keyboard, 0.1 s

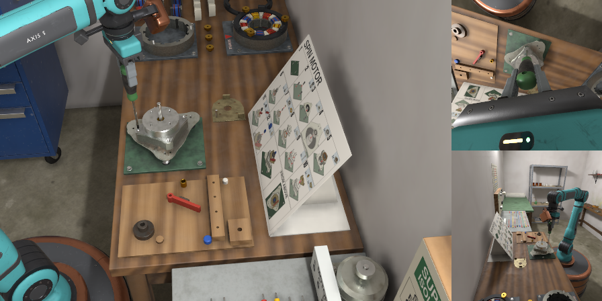R -242 753 960, 1 100 0, -55 0 84, 31. Camera 1801, -1 73 69, 100 1 0

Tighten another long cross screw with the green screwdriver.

> w1 q12 x9
